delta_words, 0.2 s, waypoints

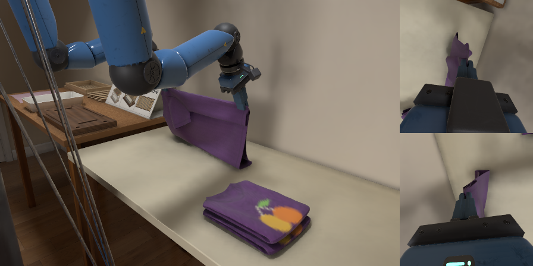R 136 220 881, 30 90 31, -64 43 -64, 4. L -134 219 1151, 32 90 31, 63 -44 63, 4. Base. Camera 1199, 0 34 94, 100 -1 0

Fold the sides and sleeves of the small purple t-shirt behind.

R left 8 down 14 near 8 tipnear 1 tipleft 1 close 1 L left 7 down 14 near 8 tipnear 1 tipleft 1 open 1 B500500500
